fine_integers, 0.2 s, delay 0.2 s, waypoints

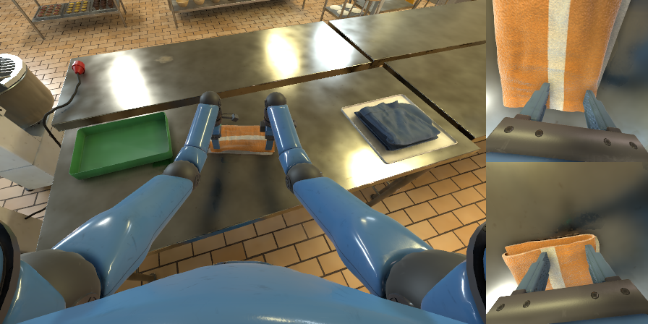R 668 -117 28, 0 0 -100, -100 4 0, 63. L 672 119 28, 0 0 -100, -100 3 0, 60. Base. Head 0 57. Camera 100 0 735, 54 0 -84, 0 -100 0
66774,-11658,2828,-21810,22598,71,6252,67219,11876,2823,21813,-22539,4,5987,0,0,0,11,9990

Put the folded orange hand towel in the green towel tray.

66817,-11657,1918,-21783,22551,3,6250,67241,11876,2017,21859,-22585,-71,6287,8,-60,0,-4,9986
